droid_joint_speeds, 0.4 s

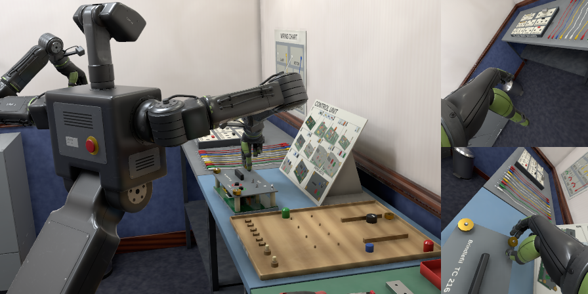R joints 102 35 -118 97 80 -34 28, 536 -86 81, 0 -1 -100, 75 66 -1, 33, tips 15 22 124, 24 71 125, 7 71 125, -10 40 66, -22 39 59. L joints 107 104 -64 117 86 -98 29, 300 501 321, -1 0 -100, -94 -35 1, 96, tips 15 12 123, 21 -106 124, 4 -106 125, -13 -107 122, -28 -104 102. Torso joints 358. Base. Camera -821 -1066 579, 75 61 -25, 62 -78 -5

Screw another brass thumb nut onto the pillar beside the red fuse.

[-0.57, 0.05, 0.83, -0.49, 1.00, -0.58, -2.25, 0.65, 0.000, 0.000, 0.000, 0.000, 0.000, 0.000, 0.000, 0.000, 0.000, 0.000, 0.000, 0.000, 0.000, 0.000, 0.000, 0.02, 0.00, -0.02, 0.01, 0.00, 0.00, 0.00, 0.00, 0.000, 0.000, 0.000, 0.000, 0.000, 0.000, 0.000, 0.000, 0.000, 0.000, 0.000, 0.000, 0.000, 0.000, 0.000, 0.003, 0.000, 0.000, 0.000]
